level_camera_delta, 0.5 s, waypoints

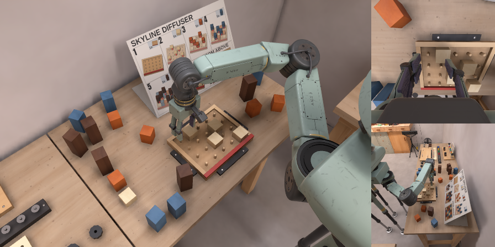R -4 799 558, 0 100 0, 73 0 68, 56. Base. Camera 1749, 0 81 59, 100 0 0

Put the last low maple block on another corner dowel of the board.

R368500343500499500506 B500500500
